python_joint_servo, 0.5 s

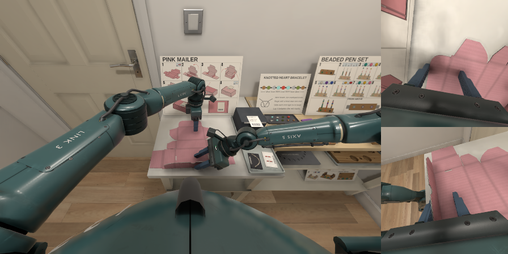R joints 86 44 -118 116 -79 22 -36, 364 -30 17, 0 72 -70, 100 0 0, 40. L joints 82 -11 -99 29 -86 81 -47, 580 -24 15, -3 -1 -100, -100 -6 3, 71. Torso joints 347. Base. Head 0 46. Camera 110 0 476, 70 0 -72, 0 -100 0
right.servo_j([1.509, 0.776, -2.062, 2.026, -1.375, 0.376, -0.633])
right.gripper.move(0.040)
left.servo_j([1.428, -0.191, -1.723, 0.498, -1.504, 1.407, -0.818])
left.gripper.move(0.071)
torso.move(0.347)
base.move(0.000, 0.000, 0.000)
head.move(-0.001, 0.802)

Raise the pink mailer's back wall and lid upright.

right.servo_j([1.501, 0.767, -2.066, 2.014, -1.366, 0.386, -0.633])
left.servo_j([1.481, -0.109, -1.711, 0.689, -1.490, 1.445, -0.712])
left.gripper.move(0.070)
